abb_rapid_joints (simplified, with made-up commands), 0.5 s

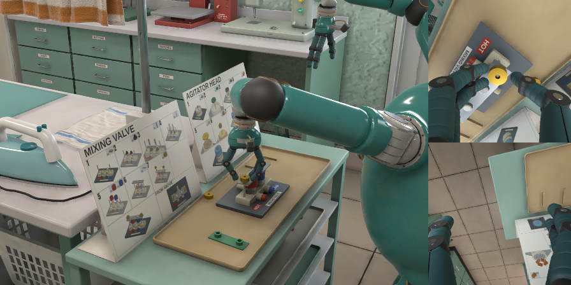R joints -38 147 70 78 127 -99 -57, 453 -273 323, 0 0 -100, 0 100 0, 126, tips 0 -75 146, 12 74 147, -12 74 147. L joints 118 80 -107 117 -73 71 98, 410 255 109, -1 -1 -100, 72 69 -1, 30, tips 0 24 145, 12 -23 147, -12 -23 147. Torso joints 471. Base. Camera -342 1385 798, 55 -73 -40, -80 -61 0
T_ROB_R: MoveAbsJ [-38.1,146.7,70.1,77.7,127.1,-98.8,-57.1], v10, fine, tool0;
T_ROB_R: g_MoveTo 126.1;
T_ROB_R: Set_thumb [0.0,-74.9,145.6];
T_ROB_R: Set_index [11.5,73.6,146.7];
T_ROB_R: Set_middle [-11.5,73.6,146.7];
T_ROB_L: MoveAbsJ [118.1,79.5,-106.5,117.2,-73.2,71.4,98.3], v10, fine, tool0;
T_ROB_L: g_MoveTo 29.8;
T_ROB_L: Set_thumb [0.0,23.9,145.4];
T_ROB_L: Set_index [11.5,-23.1,146.7];
T_ROB_L: Set_middle [-11.5,-22.8,146.6];
Set_torso [470.8];
Set_base [0.0,0.0,0.0];

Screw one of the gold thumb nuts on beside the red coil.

T_ROB_R: MoveAbsJ [-38.0,146.6,70.2,77.7,127.0,-98.9,-57.0], v10, fine, tool0;
T_ROB_L: MoveAbsJ [120.9,80.0,-110.6,118.1,-72.9,68.5,148.4], v40, fine, tool0;
T_ROB_L: g_MoveTo 29.7;
T_ROB_L: Set_thumb [0.0,24.0,145.3];
T_ROB_L: Set_index [11.5,-22.3,146.6];
T_ROB_L: Set_middle [-11.5,-22.5,146.5];
Set_base [-0.1,0.0,0.0];
